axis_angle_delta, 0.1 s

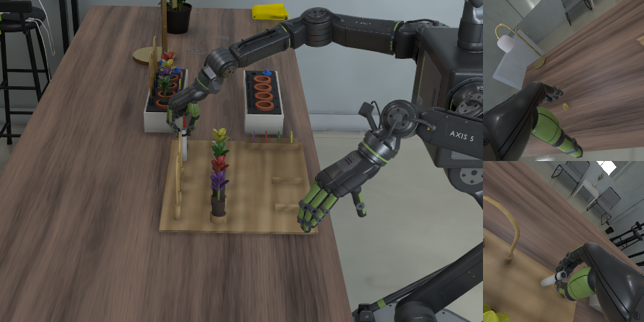R 682 -225 97, -1 -1 -100, 100 0 -1, 9, tips 15 33 124, 24 60 125, 6 56 125, -10 40 59, -21 40 53. L 368 422 258, 0 0 -100, -96 -26 0, 96, tips 15 12 123, 21 -106 124, 4 -106 125, -13 -107 122, -28 -104 102. Base. Camera 576 1563 1008, -3 -87 -49, -100 1 3

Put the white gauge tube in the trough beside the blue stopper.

right position: 0.0 0.0 1.5; gripper: 0.0; thumb: 0.1 0.9 -0.2; index: -0.1 -0.6 -0.2; middle: 0.0 -0.3 -0.1; ring: 0.0 0.0 -0.1; little: 0.0 0.0 -0.1
left position: 0.0 0.0 0.0; rotation: 0.21 -0.98 0.02 0.1
base: 0.0 0.0 0.0
